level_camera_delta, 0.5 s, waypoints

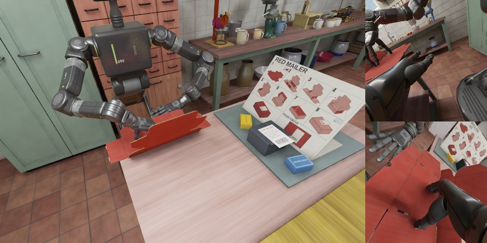R -180 594 632, 4 100 0, 93 -3 37, 96, tips 15 -11 122, 21 105 125, 4 106 126, -12 107 122, -28 102 104. L -129 681 895, -41 91 0, 75 34 57, 48, tips 68 -88 86, 34 -146 93, 6 -156 99, -23 -148 93, -49 -124 82. Base. Camera 1430, -3 62 78, 100 4 0

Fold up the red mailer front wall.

R497518502501500505500t502503501i500502500m500505501r500500500l499502499 L507430487503494492501t500500500i500500500m500499499r500500500l500500500 B500500500
